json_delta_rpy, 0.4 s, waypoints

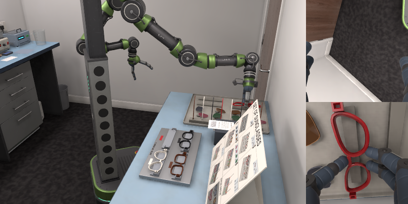R 624 -529 941, 0 0 -100, 55 83 0, 25, tips 0 -21 145, 12 20 147, -12 20 146. L 235 192 919, 51 -16 -84, -82 20 -53, 126, tips 0 75 145, 12 -74 147, -12 -74 147. Base. Camera -292 -1709 1652, 27 85 -44, 95 -31 -2

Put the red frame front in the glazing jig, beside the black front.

{"right": {"position": {"x": -25.1, "y": -6.9, "z": 78.4}, "rotation": {"roll": -1.9, "pitch": -18.8, "yaw": -15.9}, "grip": 0.08, "thumb": {"thumb_x": 0.0, "thumb_y": 4.7, "thumb_z": -1.4}, "index": {"index_x": 0.0, "index_y": -3.7, "index_z": -0.8}, "middle": {"middle_x": 0.0, "middle_y": -4.1, "middle_z": -1.1}}, "base": {"forward": 0.1, "left": 0.0, "turn_left": 0.0}}
